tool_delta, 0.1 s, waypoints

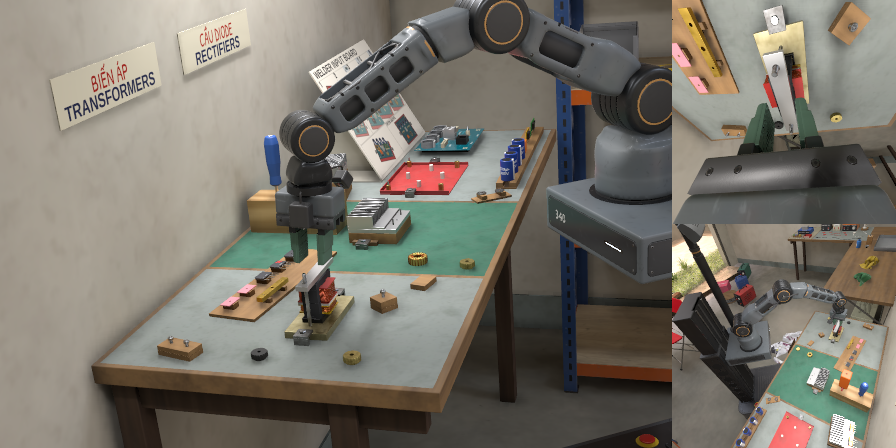R -92 528 1363, -7 100 -2, 94 6 -35, 29. Base. Camera 644, -4 33 94, 99 10 0

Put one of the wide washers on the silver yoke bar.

R551508458527478520500 B500500500
